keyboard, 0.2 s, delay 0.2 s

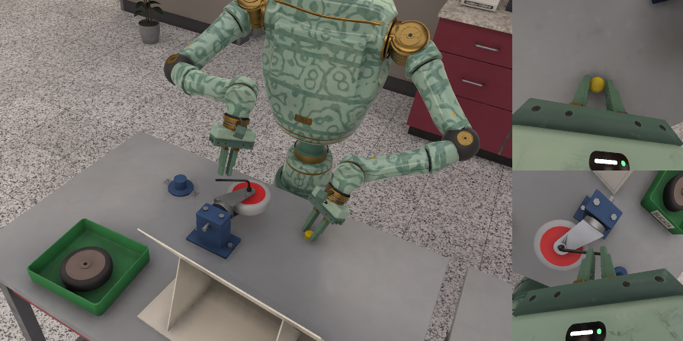R -39 790 952, -17 92 -35, -91 -28 -30, 12. L 205 946 885, -43 86 -25, -51 -1 86, 27. Base. Camera 966, 4 64 77, 100 -6 0

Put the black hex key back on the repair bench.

R> d1 f2 w4 k5 q6 j4 z8 L> x27
